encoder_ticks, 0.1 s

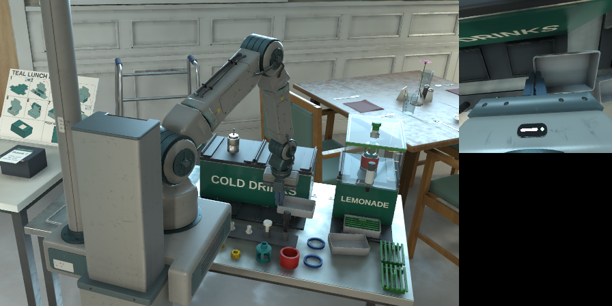R joints 24 57 2 103 12 11 -36, 560 -183 787, 17 1 -98, 3 -100 0, 2. Torso joints 598. Base. Camera -857 -427 1620, 87 26 -42, 30 -95 3
2316,2699,2073,3216,2187,2177,1640,2,598,0,0,2048

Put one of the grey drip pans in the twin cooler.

2238,2719,2058,3197,2205,2171,1687,0,598,0,0,2048
